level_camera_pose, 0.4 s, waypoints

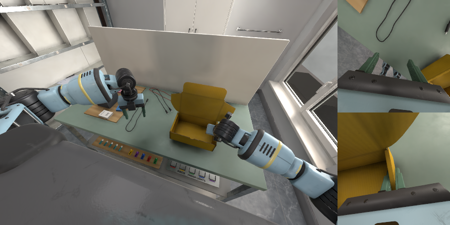R 254 525 357, 18 84 52, 94 0 -34, 9. L -176 436 407, -2 100 -1, 98 2 20, 78. Base. Camera 1425, 0 71 70, 100 0 0
R564631339518584552594500466009 L456609352498600499598502520078 B500500500

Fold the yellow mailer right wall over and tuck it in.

R563631339518584552594500466008 B495527483
